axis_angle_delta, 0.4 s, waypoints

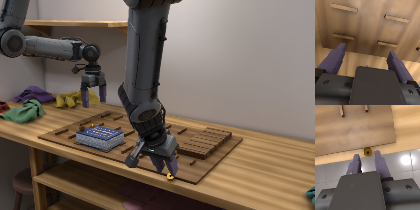R 227 -295 46, 45 23 -86, 46 -89 0, 32. L 243 311 91, 0 0 -100, -89 -45 0, 94. Base. Camera -214 -990 452, 49 83 -27, 86 -51 0

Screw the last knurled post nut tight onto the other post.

right position: 1.1 0.2 -2.0; rotation: 0.08 -0.06 0.99 11.9
left position: 0.0 0.0 0.0
base: 0.0 0.0 0.0
